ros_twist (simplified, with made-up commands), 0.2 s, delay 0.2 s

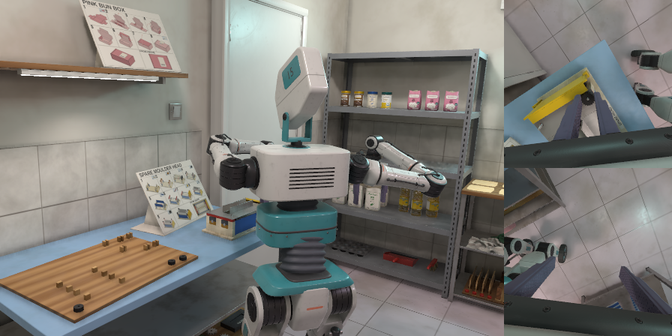R 220 -439 172, 0 0 -100, 0 -100 0, 128. L 496 -48 117, 0 0 -100, -98 -18 0, 25. Base. Camera -1252 620 635, 93 -32 -19, -32 -95 3

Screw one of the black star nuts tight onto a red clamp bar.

right_twist: {linear: {x: 0.000, y: 0.000, z: 0.000}, angular: {x: 0.00, y: 0.00, z: 0.00}}
right_gripper: {position: 0.128}
left_twist: {linear: {x: 0.003, y: 0.003, z: -0.001}, angular: {x: 0.00, y: 0.00, z: -2.09}}
left_gripper: {position: 0.013}
cmd_vel: {linear: {x: 0.000, y: 0.000}, angular: {z: 0.00}}
